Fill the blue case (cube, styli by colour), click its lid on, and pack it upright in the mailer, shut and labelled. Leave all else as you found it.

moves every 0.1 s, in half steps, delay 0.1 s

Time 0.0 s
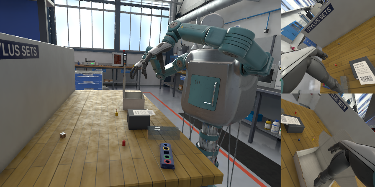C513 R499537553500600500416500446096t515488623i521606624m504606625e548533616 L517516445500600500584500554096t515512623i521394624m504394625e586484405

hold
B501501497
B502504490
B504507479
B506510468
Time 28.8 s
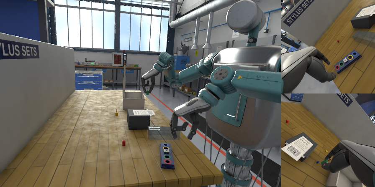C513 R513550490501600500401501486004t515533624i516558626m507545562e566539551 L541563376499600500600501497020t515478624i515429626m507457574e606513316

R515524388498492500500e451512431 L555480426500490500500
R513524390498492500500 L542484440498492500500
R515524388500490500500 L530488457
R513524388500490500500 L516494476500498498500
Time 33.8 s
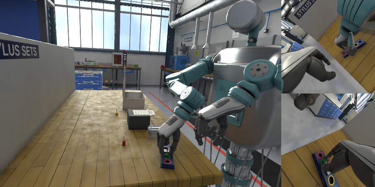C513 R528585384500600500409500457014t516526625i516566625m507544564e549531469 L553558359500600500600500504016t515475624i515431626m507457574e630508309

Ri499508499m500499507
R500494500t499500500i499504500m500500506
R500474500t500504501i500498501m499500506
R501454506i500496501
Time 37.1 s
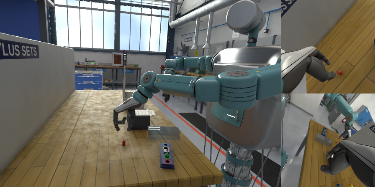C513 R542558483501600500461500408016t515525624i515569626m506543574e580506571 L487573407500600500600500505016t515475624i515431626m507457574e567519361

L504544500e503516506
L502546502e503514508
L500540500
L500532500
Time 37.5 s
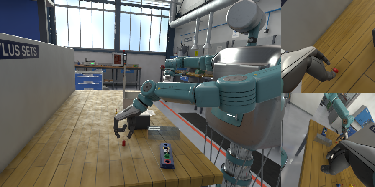C513 R542558483501600500461500408016t515525624i515569626m506543574e580506571 L487583407500600500600500505016t515475624i515431626m507457574e568523362

L500524500
L502520500
L500512500
hold
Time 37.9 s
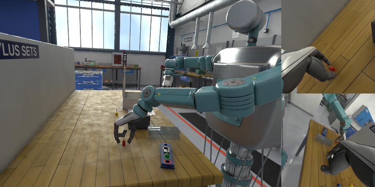C513 R542558483501600500461500408016t515525624i515569626m506543574e580506571 L487587407500600500600500505016t515475624i515431626m507457574e568525363

L500500500
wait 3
Lt500496500i500506500
hold
Lt500496500i500507499
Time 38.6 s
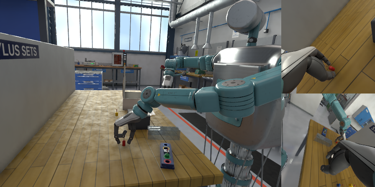C513 R542558483501600500461500408016t515525624i515569626m506543574e580506571 L487587407500600500600500505012t515473624i515434626m507457574e568526363

Lt500496500i501507499
Lt500496500i501506500
Lt500496500
Lt500496500i500504500
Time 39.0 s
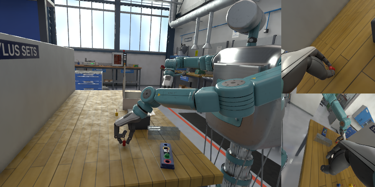C513 R542558483501600500461500408016t515525624i515569626m506543574e580506571 L487587407500600500600500505004t515468624i516441626m507457574e568526363

Lt500499500i500502500
Lt500496499i500505498m500500499
Lt501492497i502509496m500500497
L500490500t501491497
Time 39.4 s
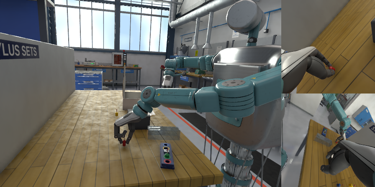C513 R542558483501600500461500408016t515525624i515569626m506543574e580506571 L487587407500600500600500505002t515467624i516443625m507457574e568526363

L500470500t500490497i501509497m500500497
L504444498t500491498m500500497
L511424491m500500497
L530422477500504500500m500500497
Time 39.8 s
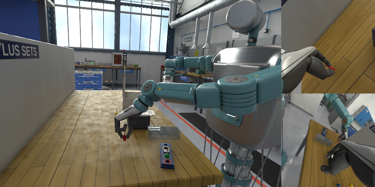C513 R542558483501600500461500408016t515525624i515569626m506543574e580506571 L488579407500600500600500505001t515467624i516443625m507457570e568523361

L554438456500508500500e526466419
L575462442500508498500t501491497m500500497
L586482433500508498500
L590496433500508498500m500500497
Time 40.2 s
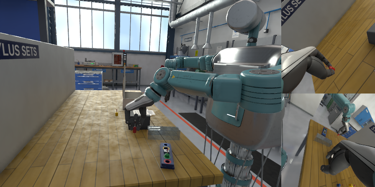C513 R542558482501600499461500408016t515525624i515569626m506543574e580506571 L500567397499600500600501501001t515467624i516443625m507457566e573517346

L592502431500508498500
L588508433500508498500
L584514435500508498500m500499498e581496428
L569522447500508498500e571496445
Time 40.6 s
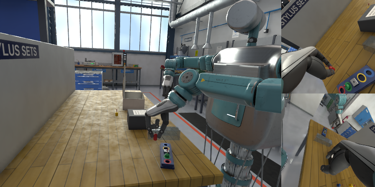C513 R542558482501600499461500408016t515525624i515569626m506543574e580506571 L519568384499600499600501495001t515467624i516443625m507456564e589517328

L549526465502506498500e553504465
L528524481e528504483
L511512493500502498500
hold
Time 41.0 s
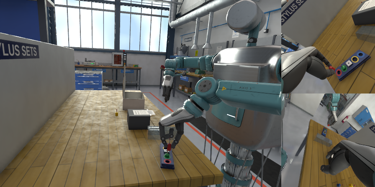C513 R542558482501600500461500408016t515525624i515569626m506543574e580506571 L529572377500600500600500491002t515467624i516443625m507455563e601517319

hold
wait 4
L498500500
hold
hold
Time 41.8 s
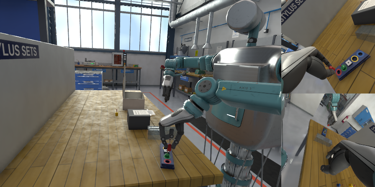C513 R542558483501600500461500408016t515525624i515569626m506543574e580506571 L528572377500600500600500491002t515467624i516443625m507455563e601517319

hold
L498520498
L496542498
L496550498
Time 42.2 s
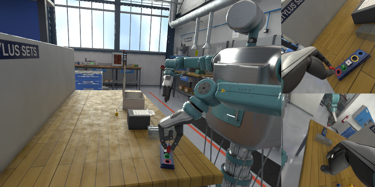C513 R542558483501600500461500408016t515525624i515569626m506543574e580506571 L528575377500600500600499491002t515467624i516443625m507455563e601517320

L498542500
L500524500
hold
hold
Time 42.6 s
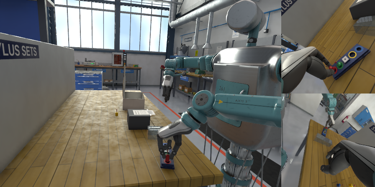C513 R542558483501600500461500408016t515525624i515569626m506543574e580506571 L528582377500600500600500491002t515467624i516443625m507455563e601521321

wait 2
L502504500
L502510500
L502514500
L500512500
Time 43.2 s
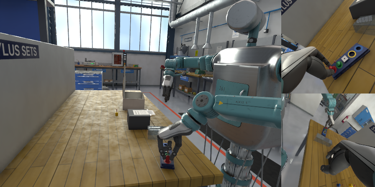C513 R542558483501600500461500408016t515525624i515569626m506543574e580506571 L528583377500600500600500491002t515467624i516443625m507455563e601522321

hold
L500502500
hold
hold
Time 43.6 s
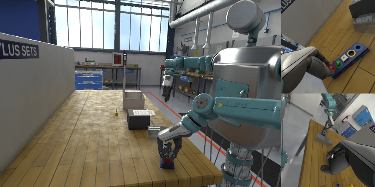C513 R542558483501600500461500408016t515525624i515569626m506543574e580506571 L528585377500600500600500491002t515467624i516443625m507455563e601523321

hold
Rt500498500i500501500 Lt501496499i501504499
Lt500499500i500501500
Ri500501500 Lt500501500i500499500
Lt500502500i500498500
Lt500502500i500498500
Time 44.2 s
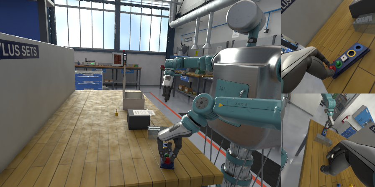C513 R542558483501600500461500408018t515523624i515570626m506543574e580506571 L528585377500600500600500491004t515468624i516442625m507455563e601523321

Lt500502500i499497500
Lt500506500i499490500m500500503
Lt500505500i499489500m500501504
Lt500503500i499489500m500501508
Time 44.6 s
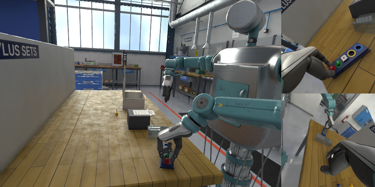C513 R542558483501600500461500408019t515523624i515570626m506543574e580506571 L528585377500600500600500491008t515471624i515439625m507456563e601523321

hold
R492502503500504500500 L500490500i500501500
R476506504500512500500 L500472500m499500502
R459508508500522500500 L500450500m499500502
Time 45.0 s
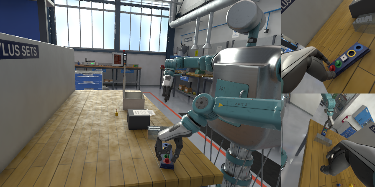C513 R541558483501600500460500408019t515523624i515570626m506543574e580506571 L528584377500600500600500491016t515474624i515429625m507457571e601522321

R443510510500530500500 L500432500i500502500m500500502
R433512513500536500500 L500430500m500500502e499464492
R429514515500538500500 L498444500e497468494
R429514515500538502500 L500468500500500500500
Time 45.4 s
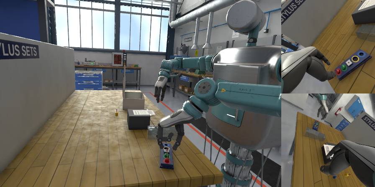C513 R530560485501600499442500418019t515523624i515570626m506543574e576508569 L528571377500600500600500491014t515474624i515432625m506457573e601517319

R429514513500538502500 L500486500m500499501
R429512513502538502500
R429514513500538500500
R429514513500538500500
